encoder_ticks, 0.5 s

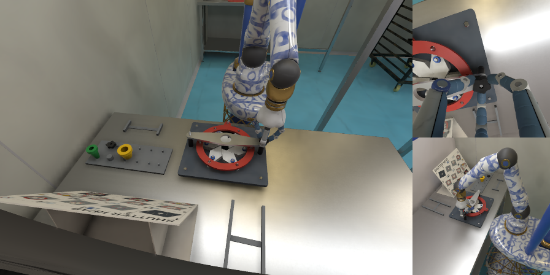R joints 1 16 12 120 -4 45 -33, 434 60 118, 0 0 -100, 70 71 0, 26, tips 0 -21 145, 19 10 145, -18 11 145. Torso joints 559. Base. Camera 920 -63 620, -67 -12 -73, -17 99 -1
2064,2227,2181,3411,2000,2556,1678,26,0,-21,145,19,10,145,-18,11,145,559,0,0,2048

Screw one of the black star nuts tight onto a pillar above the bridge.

1977,2224,2082,3411,2037,2556,2207,12,0,-4,137,-6,-1,131,3,-4,131,559,0,0,2048
